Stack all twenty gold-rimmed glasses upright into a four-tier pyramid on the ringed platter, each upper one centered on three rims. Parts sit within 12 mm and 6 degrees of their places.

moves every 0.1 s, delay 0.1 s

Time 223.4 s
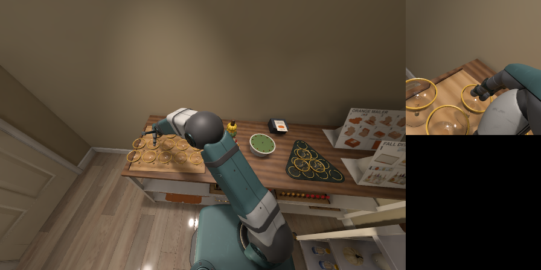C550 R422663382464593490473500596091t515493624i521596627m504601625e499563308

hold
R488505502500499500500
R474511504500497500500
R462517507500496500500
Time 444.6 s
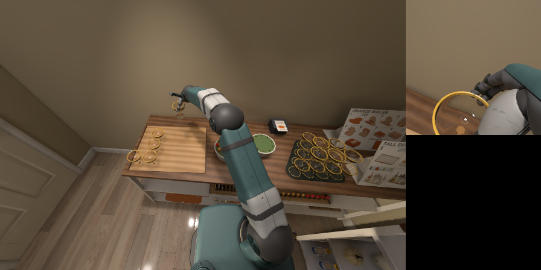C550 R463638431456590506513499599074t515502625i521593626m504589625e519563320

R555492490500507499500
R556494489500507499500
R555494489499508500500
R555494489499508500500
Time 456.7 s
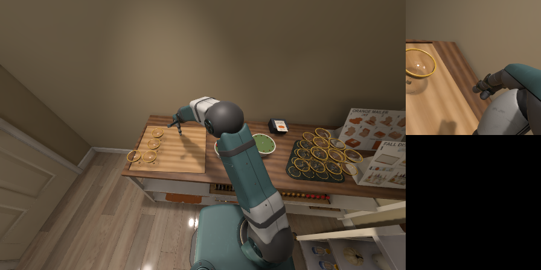C550 R452662397494600499454498589096t515490624i522603625m504604625e510560313

R457504461500488498500
R457505461500488498500
R456505461501488498500
R456507461501488499500
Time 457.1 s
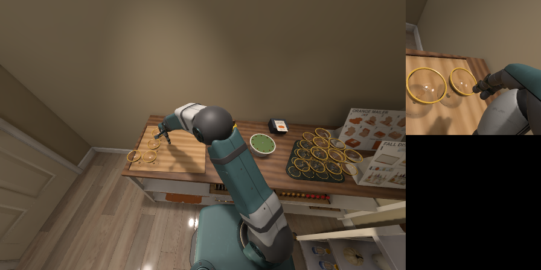C550 R434665380497600499438499578096t515490624i522603625m504604625e502560307

R457509461501488499500
R460514463501488498500
R463520466500489498500
R474523475500493499500
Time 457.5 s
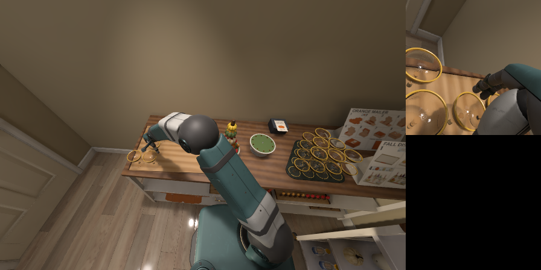C550 R417671365500600500425500566096t515490624i522603625m504604625e493564303

R485522486500496500500
R494513494
R498504498
hold
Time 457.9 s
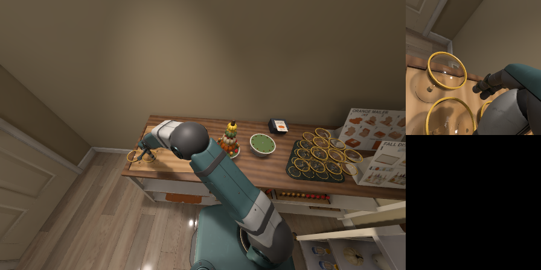C550 R413677361500600500423500564096t515490624i522603625m504604625e490568303

hold
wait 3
R500500501
hold
hold
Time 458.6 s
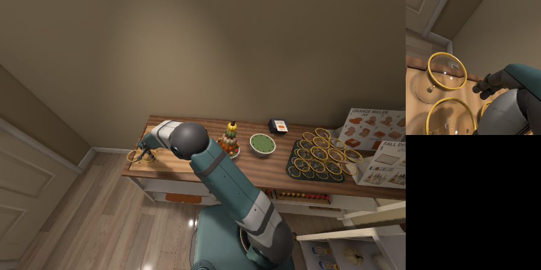C550 R413677361500600500423500564096t515490624i522603625m504604625e490568303

hold
R501508500
R501517500
R500521500
R500518500
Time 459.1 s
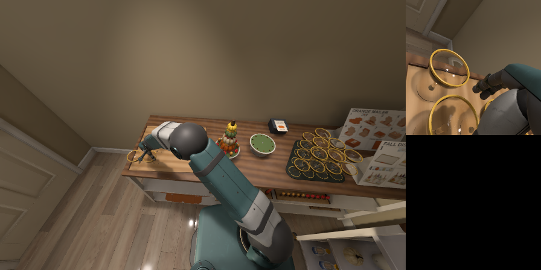C550 R413682361500600500423500564096t515490624i522603625m504604625e488571304

R500510500
hold
R500500500
hold
Rt500508501i500493501m501494501
hold
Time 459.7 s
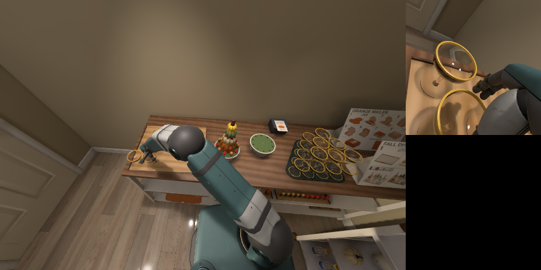C550 R413685361500600500423500564096t515490624i522603625m504604625e488573305

Ri500493500m500494500
Rt500505500i500495500m500496500
Rt500504500i500496500m500496500
Rt500504500i500495500m500495500
Rt500499500i500499500m500495500
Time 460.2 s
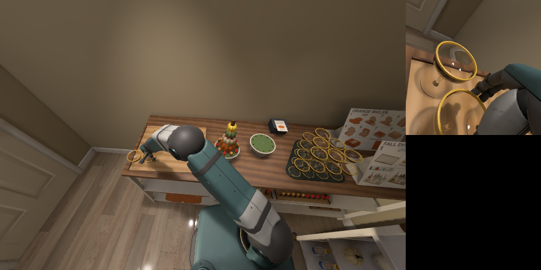C550 R413685361500600500423500564080t515500624i521594625m504596626e488573305

Rm500495500
Rm500495500
Rm500495500
Rt500506501i499496501m500499500
Rt500514501i499492501m500498500
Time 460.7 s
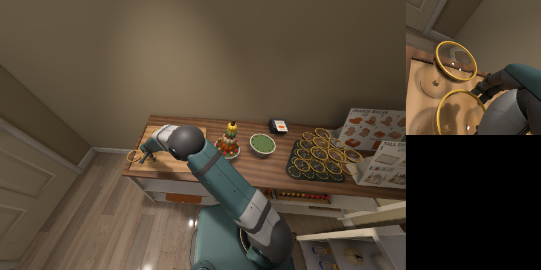C550 R413685361500600500423500564078t515498625i521593626m504590626e488573305

Rt500521501i499487501m500496500
Rt501520500m500494499
hold
hold
R501486500i500487500
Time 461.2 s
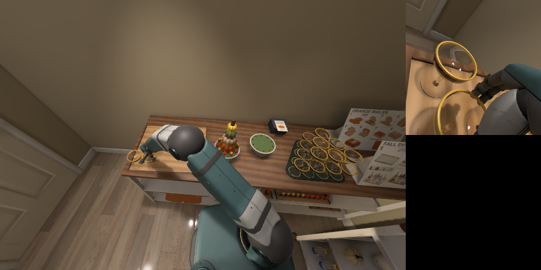C550 R413685361500600500423500564075t515501625i521592626m504591625e488573305

R501470500
R502455500
R503446500
R504443500500500500500
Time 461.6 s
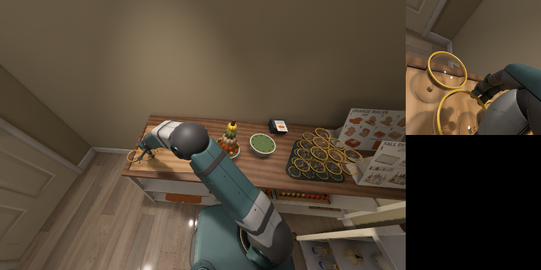C550 R414671361500600500423500564075t515501625i521591626m504590625e493563301

R505443500500501500500
R508444500
R510444500500501500500
R513445500500501500500
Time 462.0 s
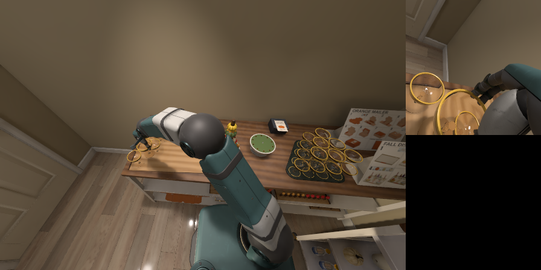C550 R417647361500600500424500565075t515501624i521591626m504590625e502551294

R517446500500502500500
R523449500499503500500
R528452499499503499500
R536459499500504499500
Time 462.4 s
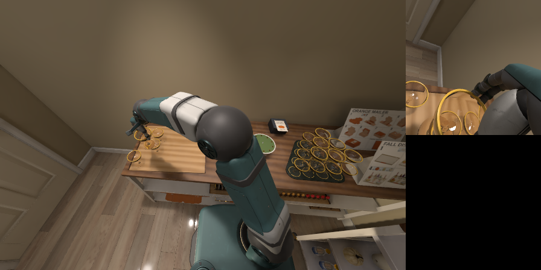C550 R426622361500600500426500568075t515501624i521591626m504590625e512542287

R544467500500506500500
R551479500500507500500
R555489500500508500500
R557496500500508499500
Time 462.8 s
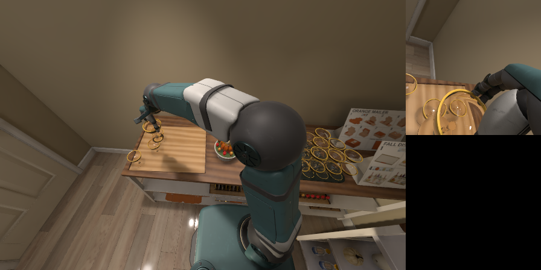C550 R444612361499600500432499574075t515501624i521591626m504590625e526534278

R558498500499509499500
R558498500499510499500
R559498500500510499500
R559499501500511499500
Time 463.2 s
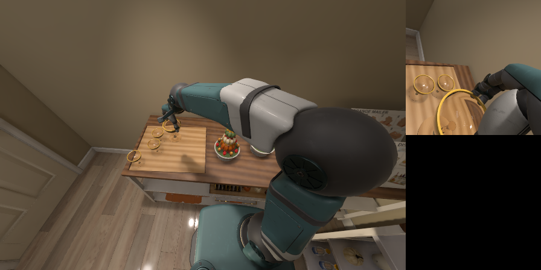C550 R468611360500600500443500582075t515501624i521591626m504590625e537531269

R559499501500511499500
R559498501500512499500
R559498501500513499500
R560498501500513499500
